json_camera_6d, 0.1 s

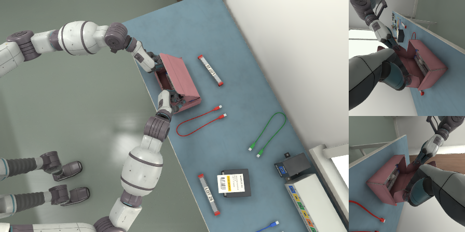R 33 -75 1239, 71 -14 69, -40 -89 22, 0, tips 23 48 151, 25 66 154, 9 56 78. L -51 -253 1285, 71 -14 69, -40 -89 22, 0, tips 24 -47 152, 25 -65 154, 9 -56 78. Base. Camera 2123, 1 -25 -97
{"right": {"position": [0.033, -0.075, 1.239], "rotation": [-0.585, 0.432, 0.687, -0.396, -0.891, 0.223], "gripper": 0.000, "thumb": [0.023, 0.048, 0.151], "index": [0.025, 0.066, 0.154], "middle": [0.009, 0.056, 0.078]}, "left": {"position": [-0.051, -0.253, 1.285], "rotation": [-0.586, 0.434, 0.684, -0.399, -0.889, 0.223], "gripper": 0.000, "thumb": [0.024, -0.047, 0.152], "index": [0.025, -0.065, 0.154], "middle": [0.009, -0.056, 0.078]}, "base": [0.000, 0.000, 0.000]}

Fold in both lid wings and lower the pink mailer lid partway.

{"right": {"position": [0.023, -0.063, 1.262], "rotation": [-0.493, 0.415, 0.764, -0.395, -0.890, 0.229], "gripper": 0.000, "thumb": [0.024, 0.060, 0.147], "index": [0.027, 0.054, 0.149], "middle": [0.009, 0.056, 0.078]}, "left": {"position": [-0.062, -0.244, 1.305], "rotation": [-0.493, 0.415, 0.765, -0.400, -0.889, 0.224], "gripper": 0.000, "thumb": [0.023, -0.059, 0.147], "index": [0.027, -0.053, 0.149], "middle": [0.009, -0.055, 0.079]}, "base": [0.000, 0.000, 0.000]}
